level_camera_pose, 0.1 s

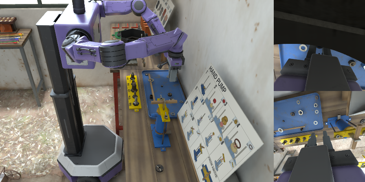R 189 659 955, 0 100 0, 9 0 -100, 24. L 271 901 1291, 21 98 2, 9 0 -100, 22. Base. Camera 931, 1 62 79, 100 -2 0
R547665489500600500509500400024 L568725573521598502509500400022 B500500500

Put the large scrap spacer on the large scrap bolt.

L561718566521598502509500400000
